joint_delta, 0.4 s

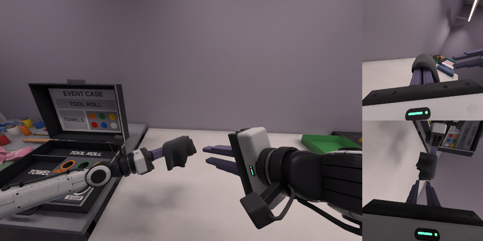R joints 79 41 -65 141 -128 77 -32, 426 -10 1129, 63 53 -57, 44 37 82, 22. L joints 31 66 -53 125 99 3 174, 498 94 1083, 64 -77 0, -66 -56 50, 5. Torso joints 398. Base. Head 12 30. Camera 159 19 1392, 85 18 -50, 21 -98 0

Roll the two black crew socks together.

R499500499500499500500500 L431460555491626480501496 B500500500
